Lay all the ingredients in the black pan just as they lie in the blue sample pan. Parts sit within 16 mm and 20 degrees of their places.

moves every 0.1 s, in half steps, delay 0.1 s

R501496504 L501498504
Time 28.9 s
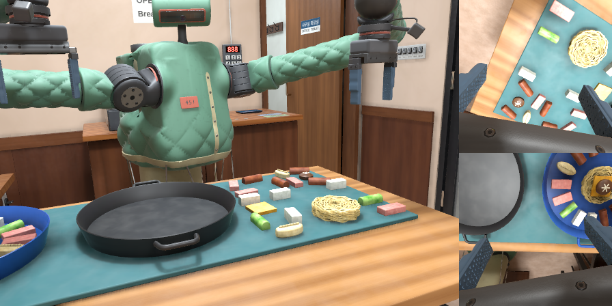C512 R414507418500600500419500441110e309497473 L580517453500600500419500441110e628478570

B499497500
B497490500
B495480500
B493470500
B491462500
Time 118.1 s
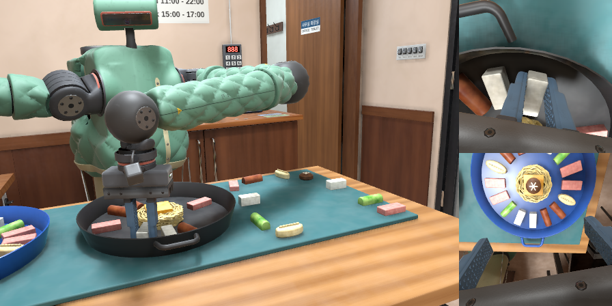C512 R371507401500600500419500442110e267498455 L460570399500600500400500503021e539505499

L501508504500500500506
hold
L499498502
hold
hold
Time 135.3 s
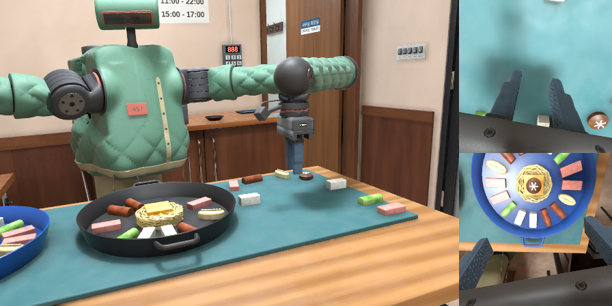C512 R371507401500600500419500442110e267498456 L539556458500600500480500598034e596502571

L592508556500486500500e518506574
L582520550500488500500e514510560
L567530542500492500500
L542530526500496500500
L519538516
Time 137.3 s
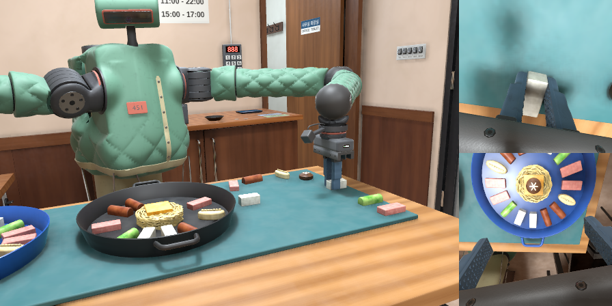C512 R371507401500600500419500442110e267497456 L564573472500600500470500595022e602510593

hold
L501472502e500486492
L499446502e500478492
Re507488494 L497432503500502500500e497474490
L488436503500504500500e496476486
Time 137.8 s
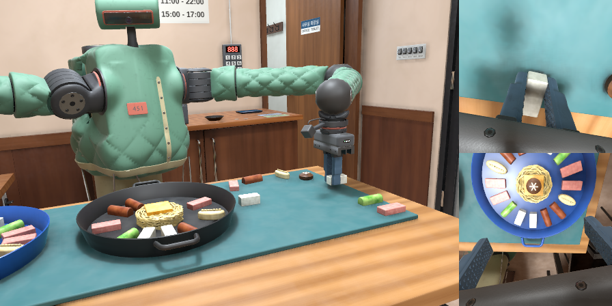C512 R371507401500600500419500442110e267498456 L564568472500600500470500595022e602507593

L468450498500512500500e496480476
L444462493500522500500
L420476489500530500500
L404496491500536500500
L397496489500540500500
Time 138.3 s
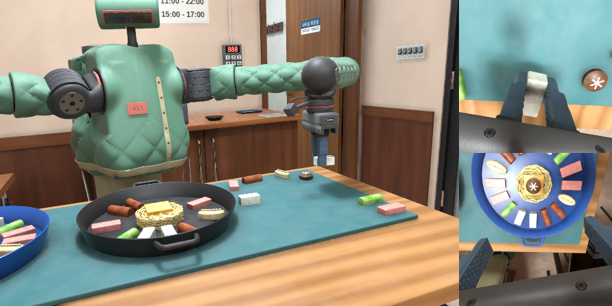C512 R371507401500600500419500442110e267498456 L553557471500600500484500599022e601502588

L395496487501540502500e483498432
L395496487501540502500
L397496489500540500500
L393498488498540501500
L397498489498540501500e470502421
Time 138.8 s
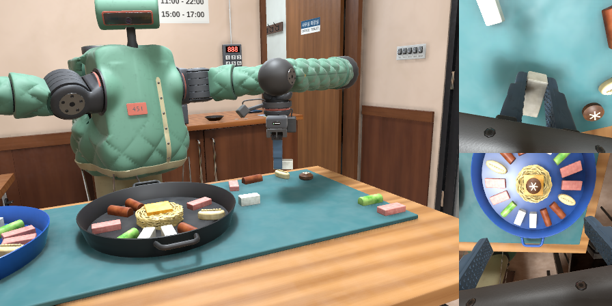C512 R371507401500600500419500442110e267498456 L526556467500600500520500598022e597501571

L397498489500540500500e468496420
L395496489500540500500
L395498487501540502500
L397496487501540502500
L399498488500540500500
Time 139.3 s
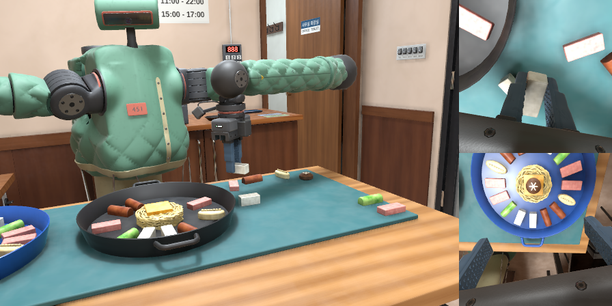C512 R371507401500600500419500442110e267498456 L499556463500600500553500585022e588501552

L397498489498538501500e448498417
L395498489499540502500
L397496489501540502500
L397500489500540500500
L397502487498538501500
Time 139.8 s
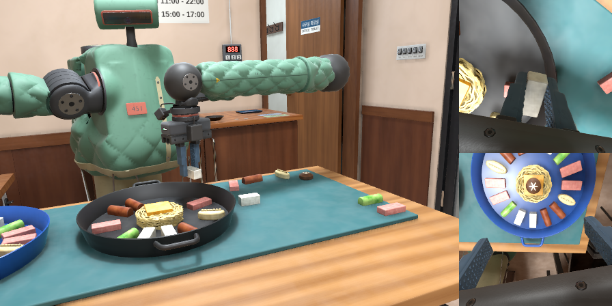C512 R371507401500600500419500442110e267497456 L472557459500600501580500560022e575501531

L410510489498534501500
L432516494500526500500e450514447
L458520499501516502500e466514466
L480518501499508502500
L495512504
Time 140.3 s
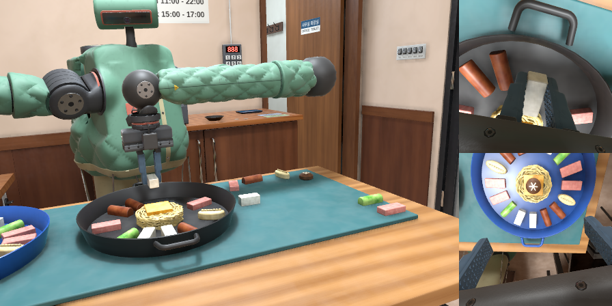C512 R371507401500600500419500442110e267497455 L451560456500600501593500537022e562503516

hold
hold
hold
L501520502
L501540502
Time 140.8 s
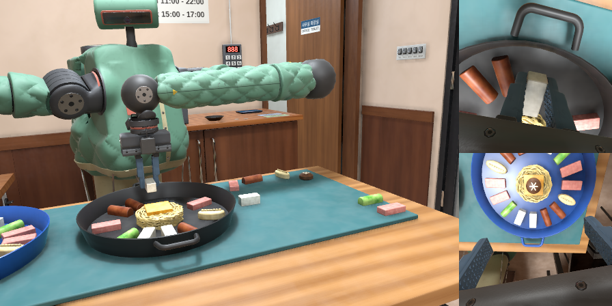C512 R371507401500600500419500442110e267497456 L450562457499600500593501536022e562504516

L501542502
L501530502
L501516504
L501506504499500498505
L501500502
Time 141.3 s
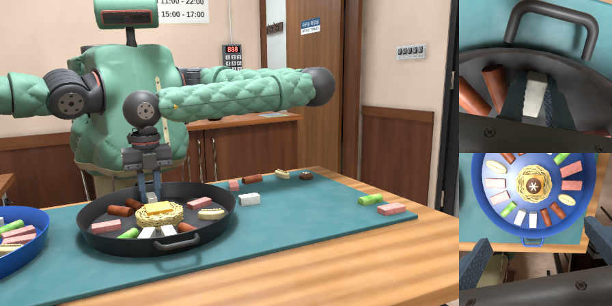C512 R371507401500600500419500442110e267497455 L450571456499600500593501536022e562509516

hold
L501498502
hold
hold
L501472502
L501450504
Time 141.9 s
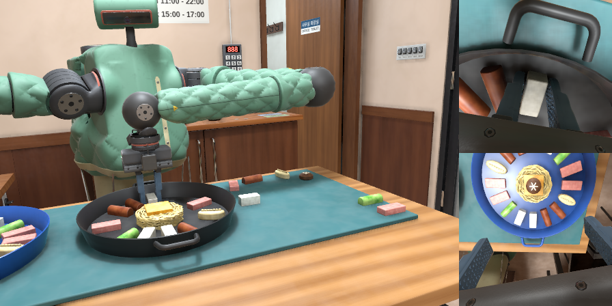C512 R371507401500600500419500442110e267497455 L450571456500600500593500536027e561509516

L504436505
L511444509500500500511e504470505
L530452519500498500500
L552464531500496500500
L576476543501494502500
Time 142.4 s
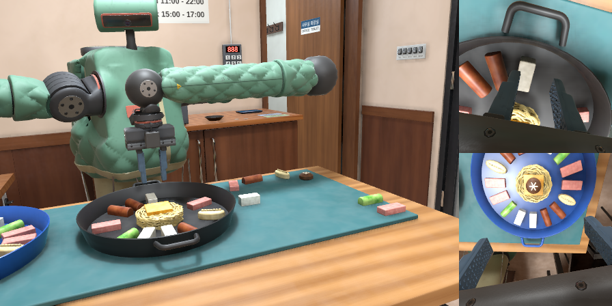C512 R371507401500600500419500442110e267498455 L455558459500600500593500537038e564502518

L589492552501494502500
L596498557500492500500e566504583
L594498557502492499500e563500586
L594498555502494499500e560498591
L594500555500494500500e555510595
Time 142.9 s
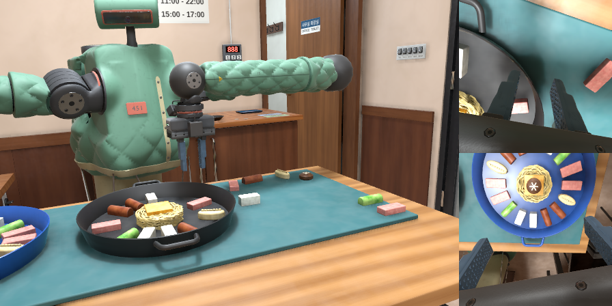C512 R371506401500600500419500442110e267497455 L478556472499600500590501543038e581501540

L598496556499492498500e552508600
L598496556500492500500e549508605
L596498555500494500500e540506601
L594498555502494499500e539506605
L594498555502492499500e533506607
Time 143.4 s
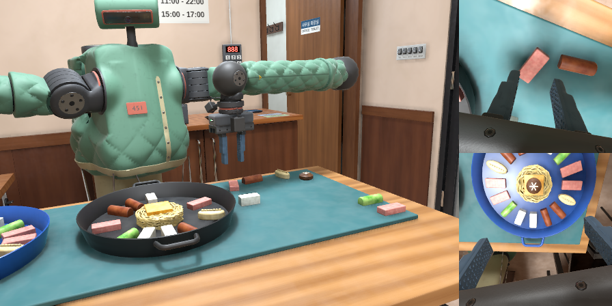C512 R371507401500600500419500442110e267497456 L503556486500600500588501548038e595502568

L594498555500492500500e528506609
L596502557499494498500e524510612
L596508555499494498500e516508603
L582522548502494499500
L564530538502494499500
